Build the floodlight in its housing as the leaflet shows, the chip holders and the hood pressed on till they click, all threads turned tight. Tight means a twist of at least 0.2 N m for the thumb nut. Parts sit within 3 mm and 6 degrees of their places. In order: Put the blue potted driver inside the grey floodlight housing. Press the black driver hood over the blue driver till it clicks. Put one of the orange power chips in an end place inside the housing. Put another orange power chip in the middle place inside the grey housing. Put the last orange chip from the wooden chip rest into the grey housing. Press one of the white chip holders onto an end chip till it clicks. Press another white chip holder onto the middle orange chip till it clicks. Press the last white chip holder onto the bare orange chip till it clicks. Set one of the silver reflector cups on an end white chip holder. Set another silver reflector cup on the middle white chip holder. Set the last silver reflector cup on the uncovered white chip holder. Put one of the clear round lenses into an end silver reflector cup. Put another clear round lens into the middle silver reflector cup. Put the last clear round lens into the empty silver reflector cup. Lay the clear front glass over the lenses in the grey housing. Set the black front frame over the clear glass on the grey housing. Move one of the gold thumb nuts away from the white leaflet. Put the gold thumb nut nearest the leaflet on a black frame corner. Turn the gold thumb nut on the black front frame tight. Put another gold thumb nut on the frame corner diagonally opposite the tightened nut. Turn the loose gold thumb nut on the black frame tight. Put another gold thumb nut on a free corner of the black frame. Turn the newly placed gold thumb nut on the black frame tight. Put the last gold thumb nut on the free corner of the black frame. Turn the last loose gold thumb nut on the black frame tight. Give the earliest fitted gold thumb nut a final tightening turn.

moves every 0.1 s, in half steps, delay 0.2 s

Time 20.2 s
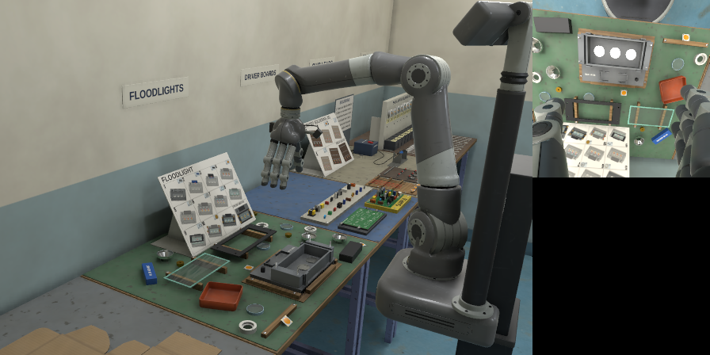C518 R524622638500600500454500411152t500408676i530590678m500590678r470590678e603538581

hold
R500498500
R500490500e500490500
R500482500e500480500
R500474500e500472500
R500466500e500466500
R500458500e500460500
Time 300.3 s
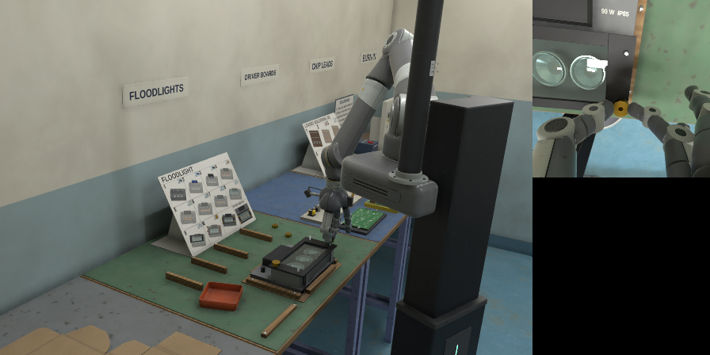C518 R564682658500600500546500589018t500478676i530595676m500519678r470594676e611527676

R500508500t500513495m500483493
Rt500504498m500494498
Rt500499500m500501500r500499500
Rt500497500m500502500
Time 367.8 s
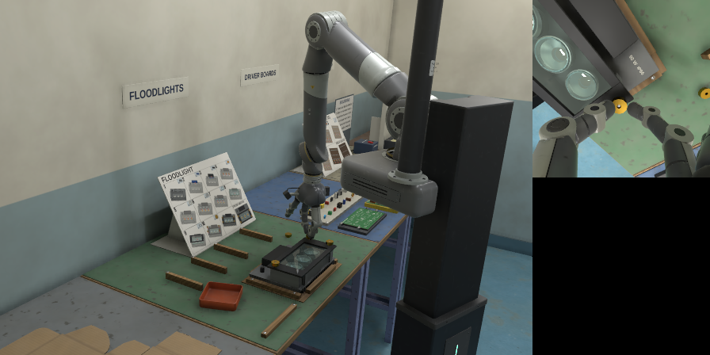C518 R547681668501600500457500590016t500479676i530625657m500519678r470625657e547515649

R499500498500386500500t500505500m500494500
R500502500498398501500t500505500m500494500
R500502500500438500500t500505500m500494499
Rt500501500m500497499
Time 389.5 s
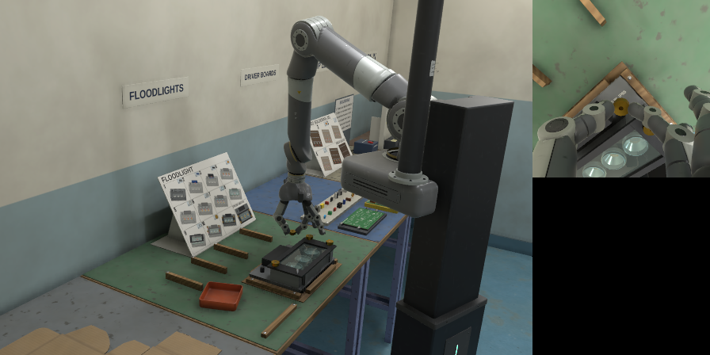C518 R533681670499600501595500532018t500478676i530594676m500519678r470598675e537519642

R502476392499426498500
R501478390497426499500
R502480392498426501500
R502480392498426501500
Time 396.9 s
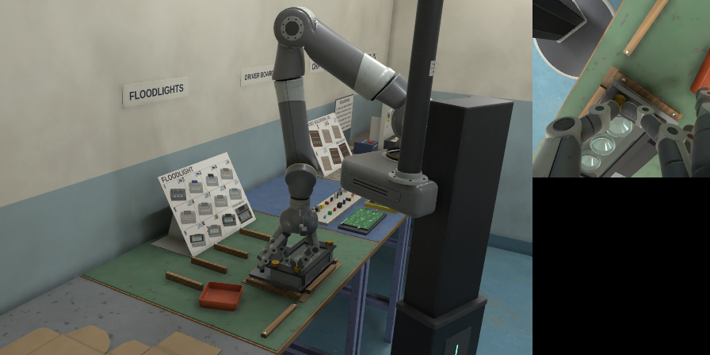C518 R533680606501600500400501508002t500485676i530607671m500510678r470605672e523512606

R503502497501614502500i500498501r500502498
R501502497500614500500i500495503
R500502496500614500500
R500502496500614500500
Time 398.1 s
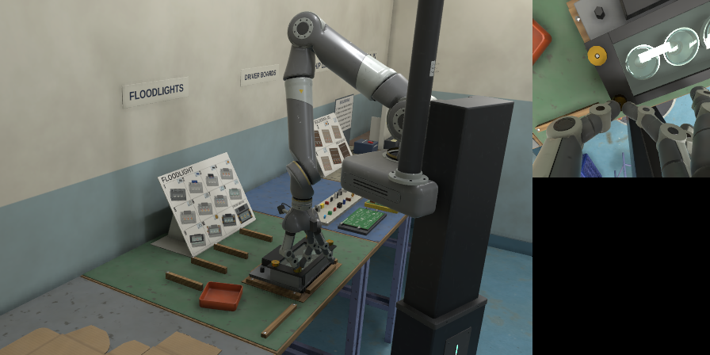C518 R534680606501600501588498548002t500487676i530601674m500511679r470601674e534517636

R497502499499612503500
R497502499501610502500t500518491r500503498
R496502500500608500500t500513494i500505497m500477488
R496502500500606500500t500503497i500512492m500493495r500512492e531530545
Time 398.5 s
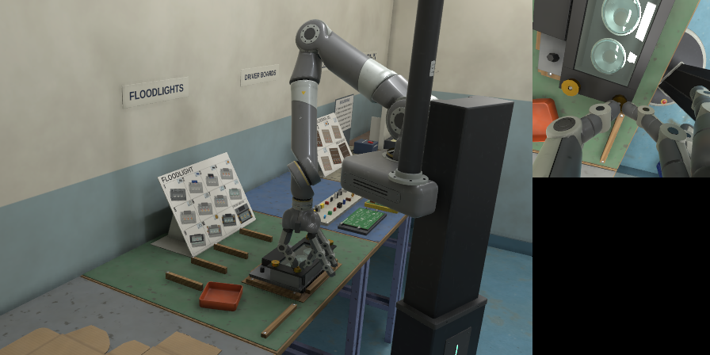C518 R534680605501600501594499466002t500486676i530601674m500511679r470601674e541523649

R498502501501574502500t500494500i500521485m500505499r500520486
R499502503501532502500t500493500m500508499r500520486
Rt500491501i500513490m500508500
Rt500493501i500506495r500505496
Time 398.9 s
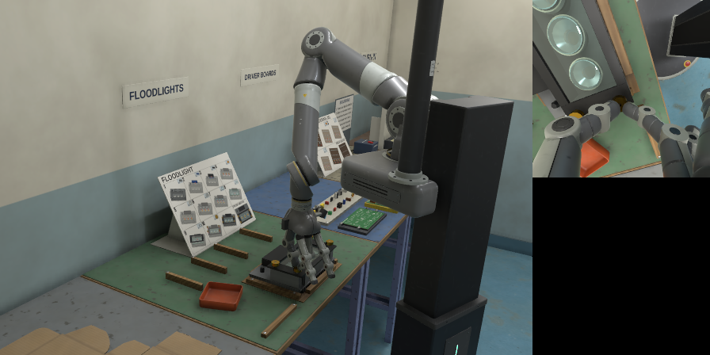C518 R534680605501600501556500417004t500485675i530616665m500513677r470611668e546528657

R502500499498498501500t500497501m500502501r500506495
R502500499498468501500t500500501
R503500501500428500500t500501500m500499500
R500500500500404500500m500499500
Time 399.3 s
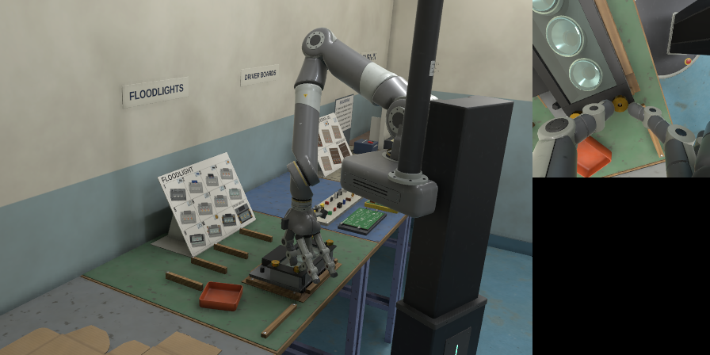C518 R534680605501600500558500419018t500478676i530625657m500520678r470622660e546529658

R500500500499396498500r500502498e470474458
R501498502499394498500
R501498502500392500500r500502498
R499500503500388500500
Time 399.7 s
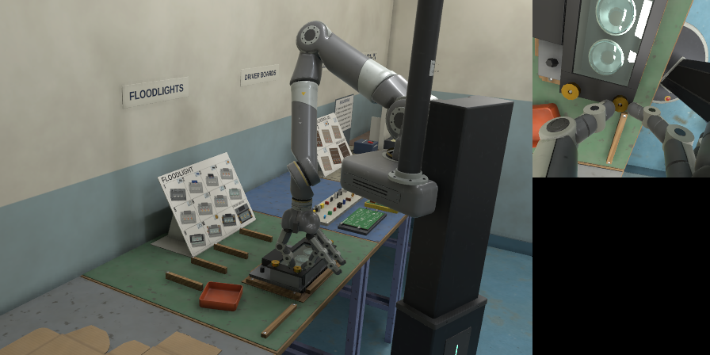C518 R534680605501600500598499479017t500479676i530625657m500519678r470623659e541524650

R499500503499386498500r500503497
R499500503499384498500
R498500501500384500500
R498500501500384500500
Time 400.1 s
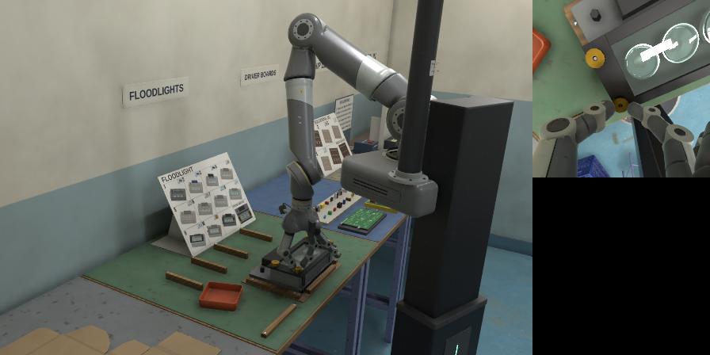C518 R534680606501600500580499561016t500479676i530625657m500519678r470622659e534518638

R498498501499384498500
R498498501499384498500
R498500501499384498500
R498500501500386500500
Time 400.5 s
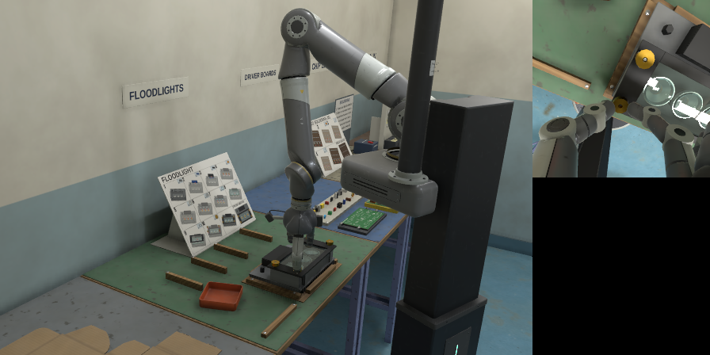C518 R533680606501600500502500600016t500479676i530625657m500519678r470622659e528514625

R497500499500386500500
R499500498500384500500
R499500498500384500500
R499500498499384498500t500505500m500495500r500503498
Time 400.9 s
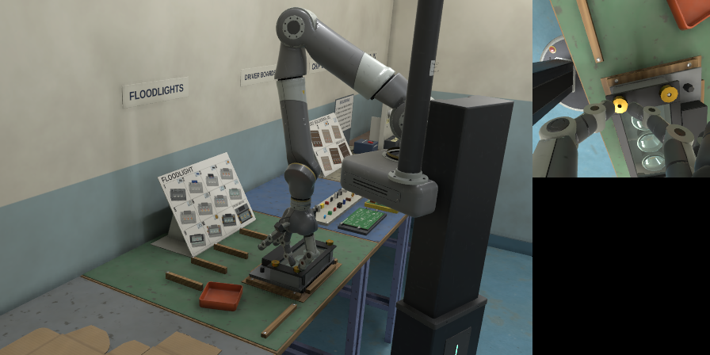C518 R533680606501600500423500564016t500479676i530625657m500519678r470622659e525513614

R499500498499384498500
R501500497500384500500t500505500m500495500
R501500497500384500500t500505500m500495500
R501500497500396500500t500505500m500495500
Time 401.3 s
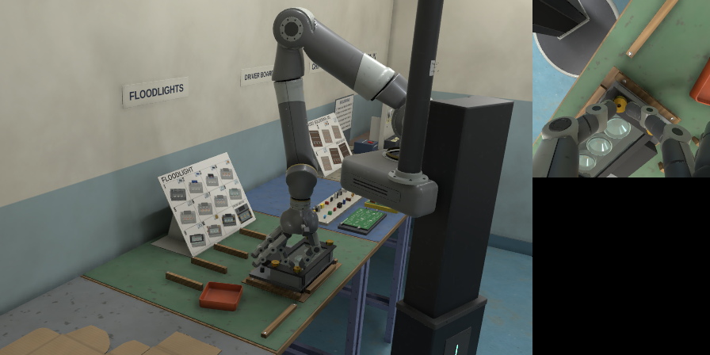C518 R533680605501600500402501480009t500482676i530625657m500515678r470624658e522513606

R499500498500440500500t500505500m500495500
R500502500t500505500m500495500
R500502500500500500500t500505498m500493497r500499501
R500504500500514500500t500511494i500496503m500482491r500494505
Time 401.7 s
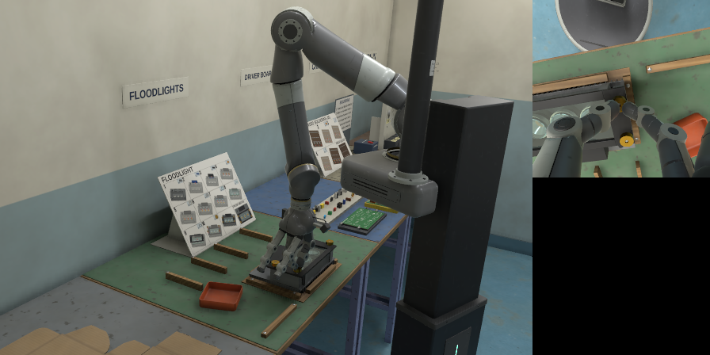C518 R533680605501600500432501427002t500486677i530625657m500511679r470625657e521513598

R498504501500558500500t500518491i500492506m500473485r500493506
R499504503500600500500t500519490i500492507m500471484r500492506
R499502503500618500500i500492506r500492506
R501502502501622502500i500492506r500492506
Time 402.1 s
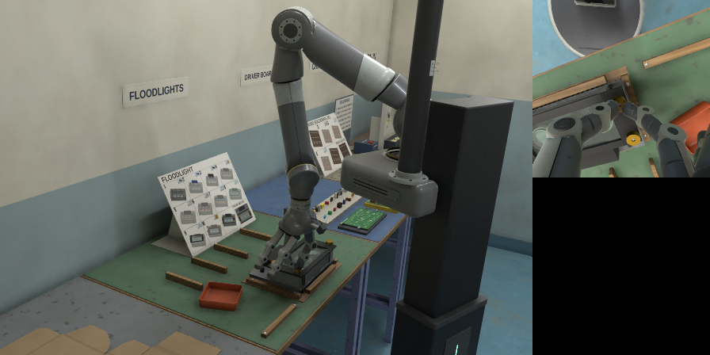C518 R533680605501600500414501448002t500486676i530619661m500511679r470619661e521513599

R501502502503622501500i500491506r500492505
R503502501500620500500r500492505
R503502501500620500500i500501499r500492505
R503502501500620500500r500492505
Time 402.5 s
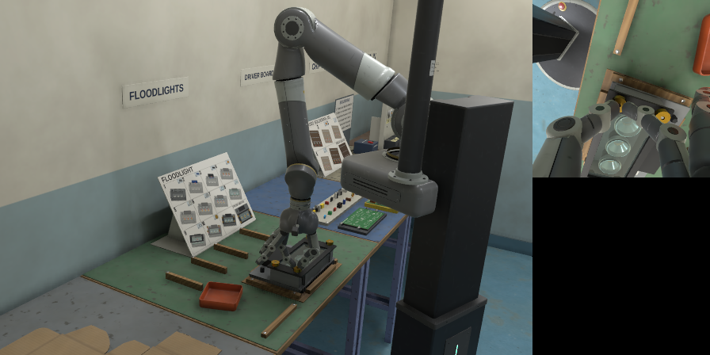C518 R533680606501600501406500535002t500486676i530605672m500511679r470610668e523513608

R502502499500620500500r500492505
R504502498501620502500r500491504
R503502497501620502500
R501502497500620500500r500495502
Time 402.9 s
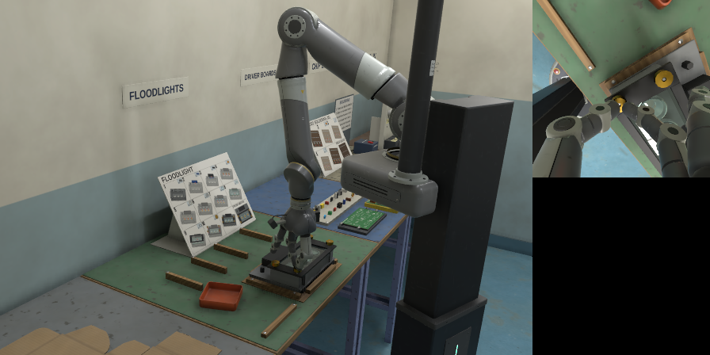C518 R533680606501600501468500595002t500486676i530603674m500511679r470601673e526513617

R501504497500620500500
R500504496500620500500
R500502496499622503500
R500502496499620503500
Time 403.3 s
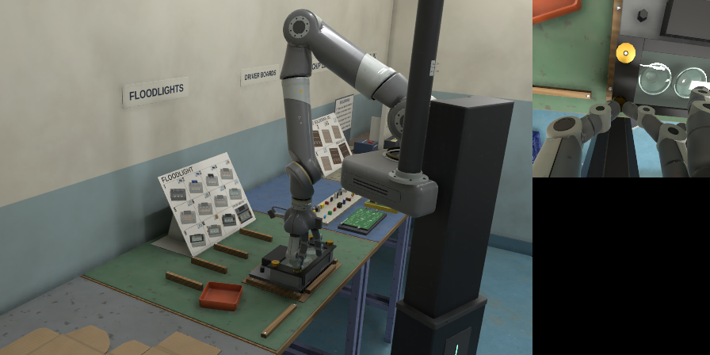C518 R534680606501600501554498584002t500486676i530602674m500512679r470595676e530515629

R498504496498616501500
R498504496498614501500
R498502496501614502500
R497502497501610502500e536534556
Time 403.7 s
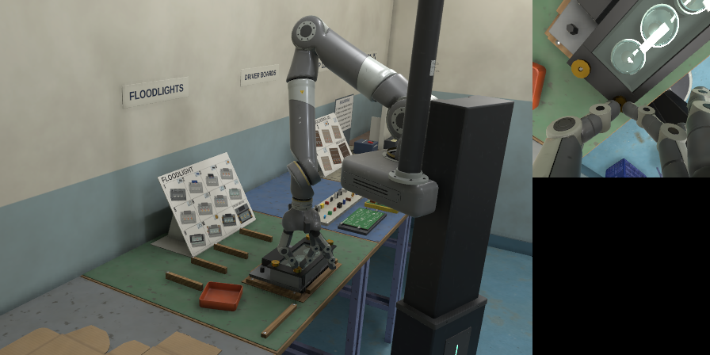C518 R534680606501600501599499511002t500486676i530602674m500512679r470595676e537520643

R497504497499608503500t500515493i500510494m500476487r500505498
R497504497499606503500t500504497i500516489m500491494r500516492
R496502500499582503500t500495500m500504499r500522487
R497502499498540501500t500493500i500517486m500507500r500517489
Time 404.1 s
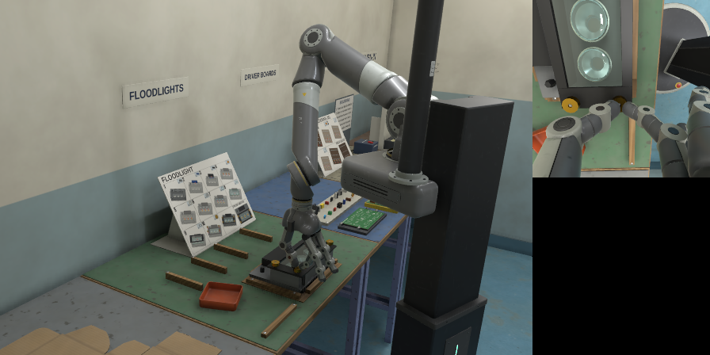C518 R534680605501600501576500435002t500486676i530605672m500512678r470597675e544526654

Rt500491501m500508501r500515489
R500500500500502500500t500491501m500506501r500511491
Ri500505496m500502500
Rt500499500
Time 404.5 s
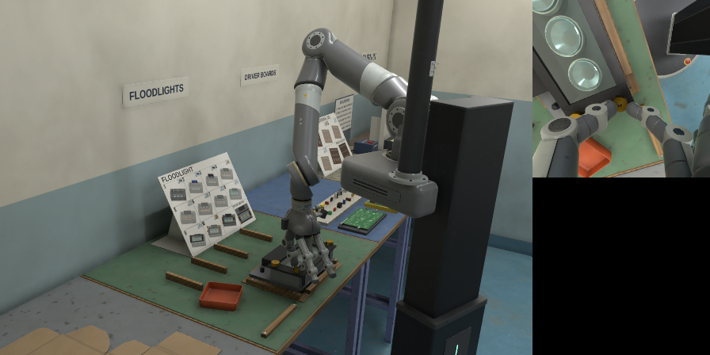C518 R534681605501600500556500417014t500481676i530619662m500518678r470619662e546529658

R500500500500476500500i500505496
R501500502500436500500t500502500i500504496e486488484
R501500502500408500500t500502500
R501500502500396500500
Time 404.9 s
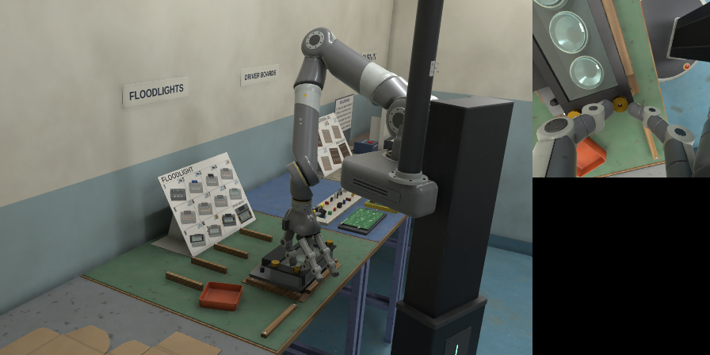C518 R534681605501600500567500426018t500478676i530623659m500519678r470624657e546528657

R501500502499394498500
R501500502499392498500
R501500502497390499500e474476452
R501498502497386499500
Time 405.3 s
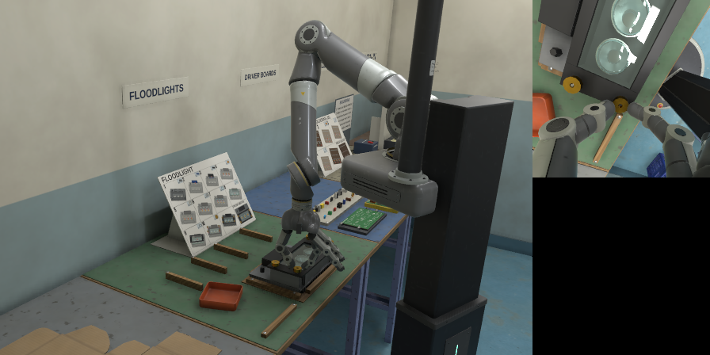C518 R534681606501600501600499495017t500479676i530625657m500519678r470625657e540523649

R499498503500384500500
R498500501500384500500
R497500499499384498500
R498500501499384498500
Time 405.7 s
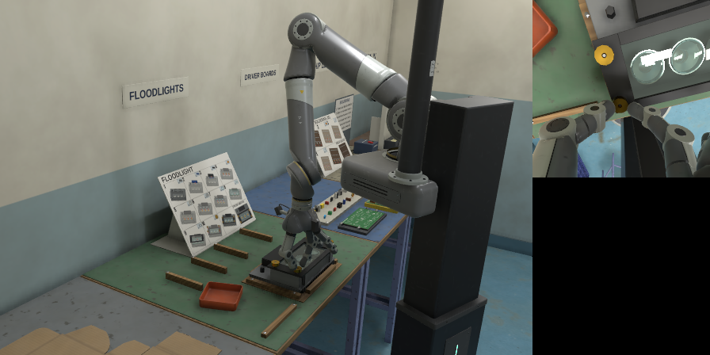C518 R534681606500600500567500574016t500479676i530625656m500519678r470625657e534518637

R498500501500384500500
R498500501500384500500
R497500499500384500500
R497500499499386498500
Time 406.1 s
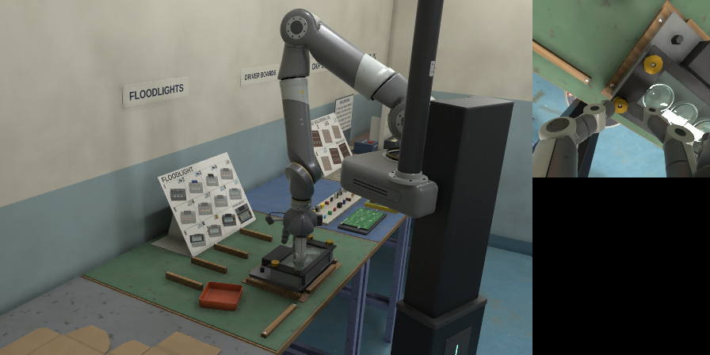C518 R533681606500600500484500599016t500479676i530625656m500519678r470625657e528514624

R499500498499384498500
R499498498500384500500
R499500498500386500500t500503500m500497500
R499500498500386500500t500505500m500495500
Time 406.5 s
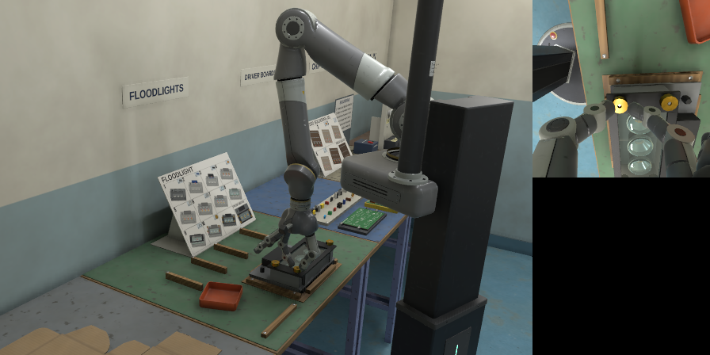C518 R533681606501600500413501549016t500479676i530625656m500519678r470625657e524513613

R501500497500384500500
R501500497500384500500t500505500m500495500
R501500497499390498500t500505500m500495500
R500500500500430500500t500505500m500495500
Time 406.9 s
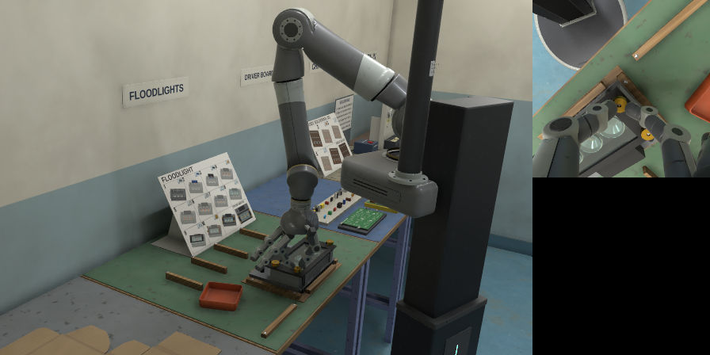C518 R533681605500600500407500462009t500483676i530625656m500515678r470625657e522513605

R498502501500476500500t500505500m500495500
Rt500501500m500497500
R498502501500508500500t500506497i500497503m500489495r500498502
R498504501500548500500t500513493i500493506m500479489r500493506
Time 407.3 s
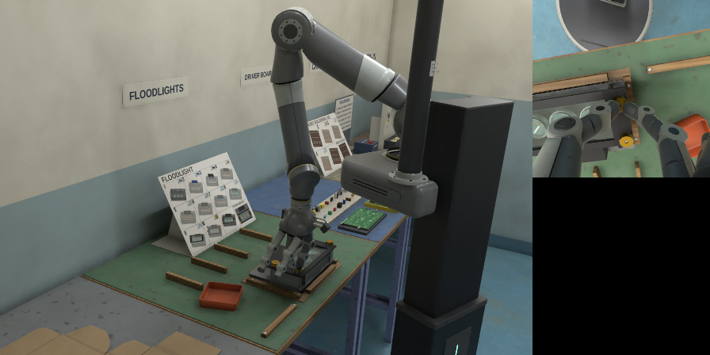C518 R533680605501600500432501427003t500486676i530625656m500512679r470625657e521513599

R499504503502594499500t500519490i500493506m500471484
R499502503503616501500i500492506r500492506
R502502504501620502500i500492506r500492506
R502502504501620502500i500492506r500492506
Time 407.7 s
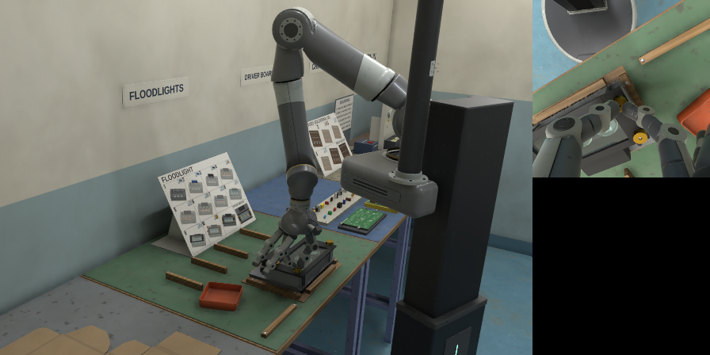C518 R533680605501600501407501464002t500486676i530619662m500511678r470619662e521513602

R501502502500620500500i500492505r500492505
R501502502500620500500i500492505r500492505
R503502501500620500500i500492505r500492505
R502502499501620502500i500492505r500492505
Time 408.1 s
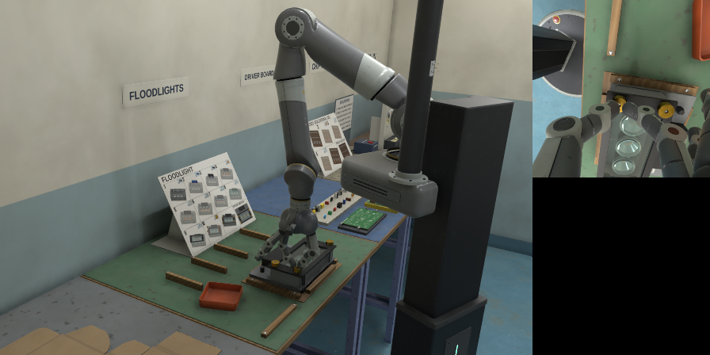C518 R533680606501600501414501551002t500486676i530610668m500511678r470610668e524513611

R502502499501620502500i500492505r500492505
R502504499500620500500i500492504r500492504
R501504497500620500500
R501504497500620500500
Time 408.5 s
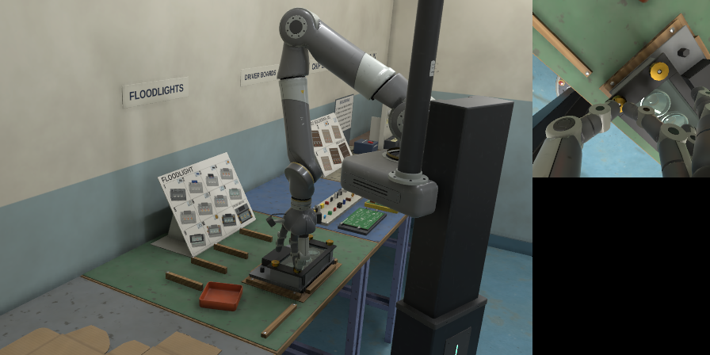C518 R534680606501600501486499599002t500486676i530601674m500512678r470601674e527514621

R501504497500620500500i500497501r500497501
R500504496501620502500
R498504496501618502500
R498504496498618501500
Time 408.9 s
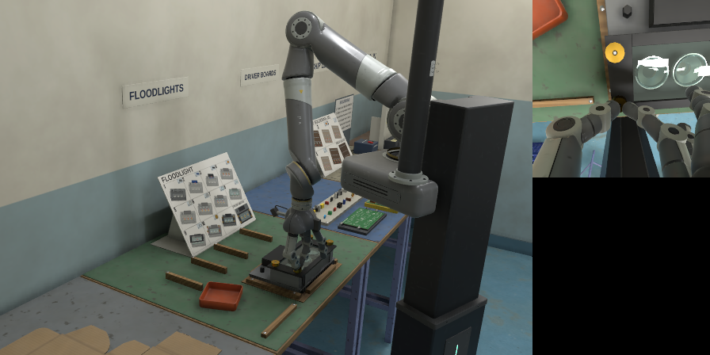C518 R534680606501600501569499572002t500486676i530595676m500512679r470595676e532516633

R498504496498616501500
R497504497500612500500
R497504497501610502500e533536555
R497504497501608502500t500516493i500504498m500475487r500504498
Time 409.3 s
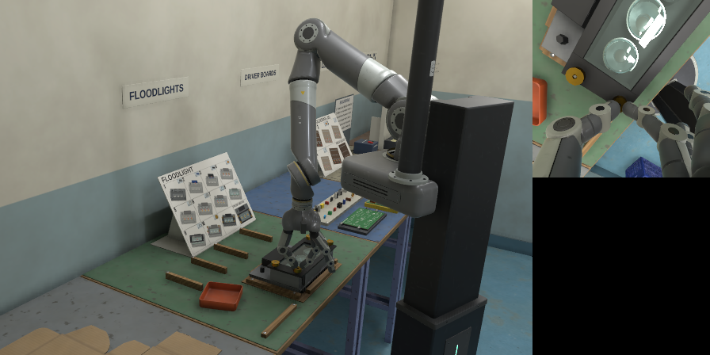C518 R534680606501600501600499494002t500486676i530594676m500512678r470594676e539522647

R496504500499606503500t500506496i500515492m500488493r500515492
R496504500499590503500t500496499i500520489m500502498r500520489e528528538
R497502499501548502500t500493500i500522486m500507500r500522486
R498502501500516500500t500492501i500518487m500507501r500518487
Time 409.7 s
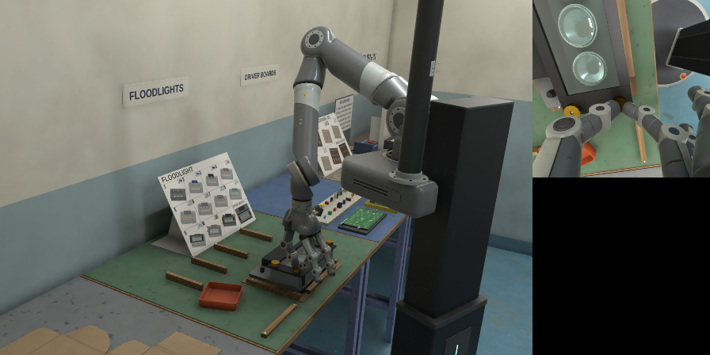C518 R534681605501600501566500425003t500486675i530602673m500512678r470602673e545528656

Ri500512490m500507501r500512490
Rm500503501
R500500500498484501500m500501500
R500500500498444501500t500499500m500499500
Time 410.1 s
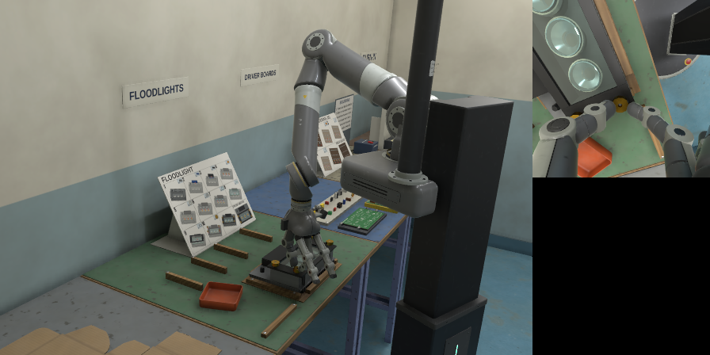C518 R534681605501600501555500417016t500480676i530623658m500519678r470623658e547530658

R503500501500410500500t500501500e480480474
R501498502500398500500t500501500
R501498502500394500500
R501500502500392500500e470474457
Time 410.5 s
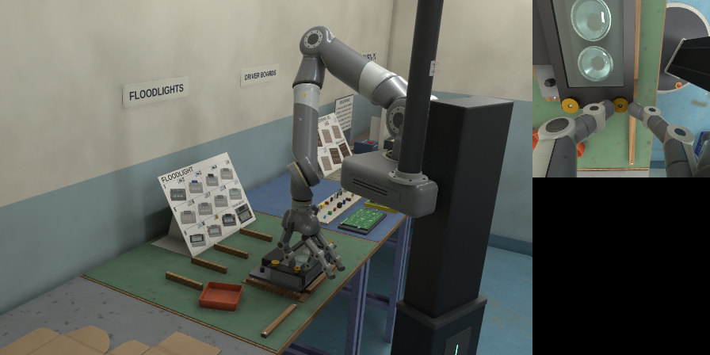C518 R534681605501600500588500452017t500479676i530625657m500519678r470624657e544527655

R500500500499390498500
R499500503499388498500
R499500503499386498500
R498500501499384498500
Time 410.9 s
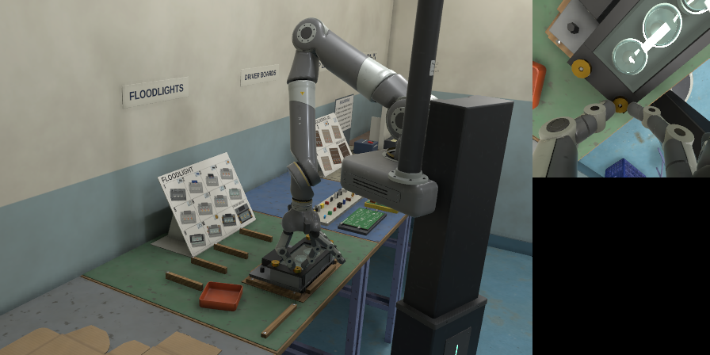C518 R534681606501600501594499533016t500479676i530625657m500519678r470625657e538521645

R498500501500384500500
R498500501500384500500
R498500501499384498500
R498498501499384498500
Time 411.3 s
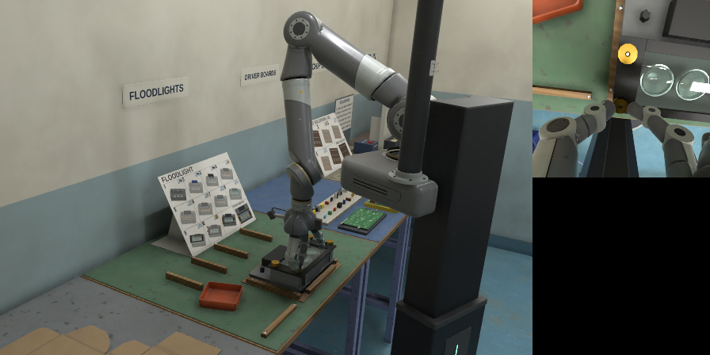C518 R534681606500600501533499594016t500479676i530625657m500519678r470625657e531517632

R498498501499384498500
R499500498500384500500
R497500499500384500500
R499500498499384498500
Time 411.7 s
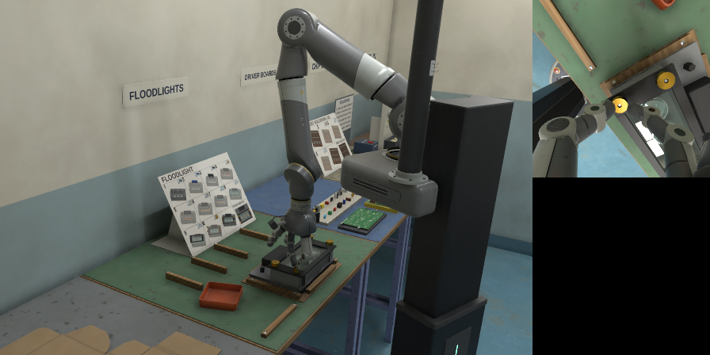C518 R533681606501600500447500585016t500479676i530625657m500519678r470625657e526514619

R499500498499386498500t500501500m500498500
R499500498500386500500t500505500m500495500
R499500498500386500500m500495500
R501500497500384500500t500505500m500495500
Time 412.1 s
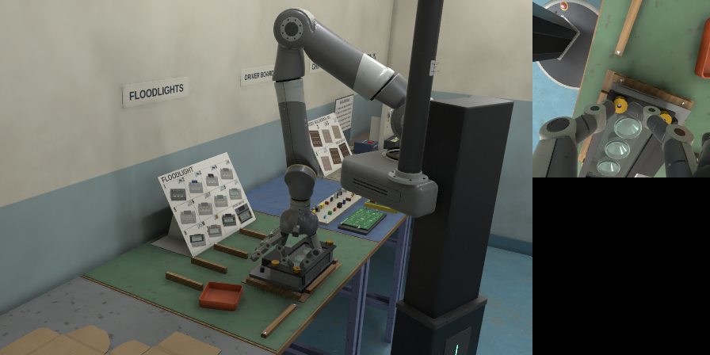C518 R533681606501600500401501511015t500480676i530625657m500518678r470625657e523513610

R501500497500386500500t500505500m500494500
R500502500500420500500t500505500m500494500
R500502500500468500500t500505500m500494500
Rt500501500m500497499
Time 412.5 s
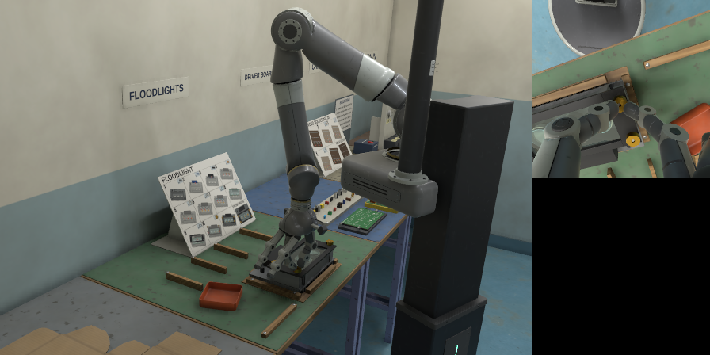C518 R533681605500600500426501432004t500485676i530625657m500512678r470625657e521513600

Rt500507497i500497503m500487494r500498502
R501504502500538500500t500514493i500495505m500476488r500495504
R499504503500586500500t500518491i500493506m500471484r500493506
R499504503500614500500i500492506m500471484r500492506
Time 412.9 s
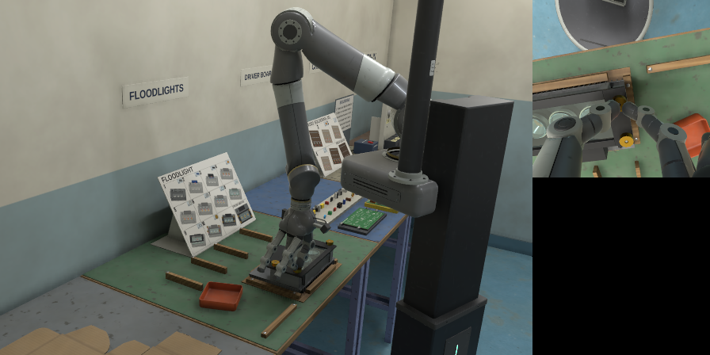C518 R533680605500600500429501429002t500486676i530624657m500511679r470624657e520513598

R501504502500622500500i500492506r500492506
R501504502500622500500i500492506r500492506
R501504502500622500500i500492505r500492505
R503504501500622500500i500492505r500492505
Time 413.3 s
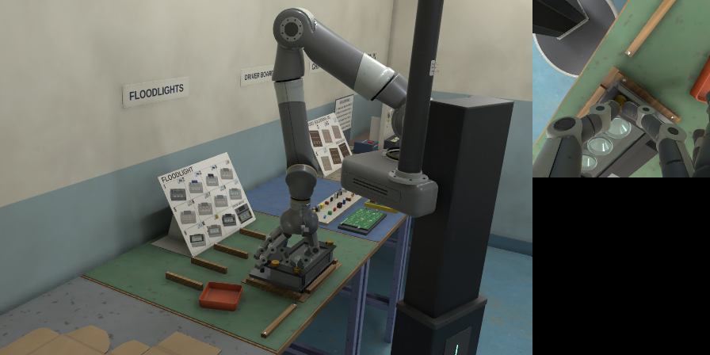C518 R533681606501600500400501504002t500486676i530615665m500511678r470615664e522513606

R502504499501622502500i500492505r500492505
R502504499501622502500i500492505r500493504
R502504499500620500500i500492505r500493504
R501504497500620500500t500518491i500492504r500493504
